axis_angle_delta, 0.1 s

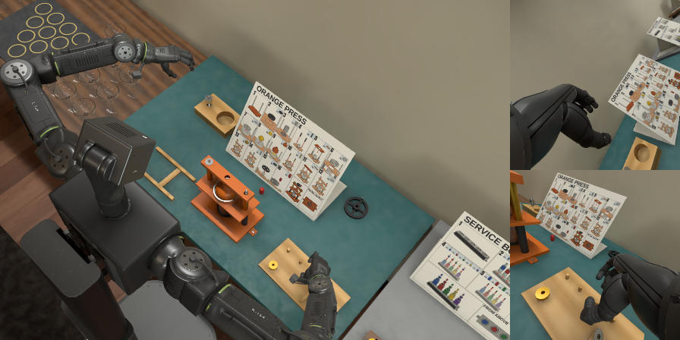R 430 -341 115, -4 40 -92, 97 25 7, 21, tips 14 16 90, 14 63 92, 5 36 62, -8 34 56, -18 33 50. L 560 312 377, 35 -25 -90, -74 52 -43, 48, tips 12 -9 105, 17 -70 106, 3 -70 106, -11 -70 102, -23 -72 92. Base. Camera -141 -567 1622, 41 32 -85, 68 -73 5

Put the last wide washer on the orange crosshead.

right position: -0.7 -3.3 -2.3; rotation: 0.34 0.22 -0.92 3.5; gripper: 2.1; thumb: 0.0 0.0 0.0; index: 0.0 0.0 0.0; middle: 0.0 0.0 0.0; ring: 0.0 0.0 0.0; little: 0.0 0.0 0.0
left position: 0.0 0.0 0.0; rotation: 0.82 0.09 0.57 0.1; gripper: 4.8; thumb: 0.0 0.0 0.0; index: 0.0 -0.1 0.0; middle: 0.0 -0.1 0.0; ring: 0.0 -0.1 0.0; little: 0.0 0.0 0.0
base: 0.0 0.0 0.0
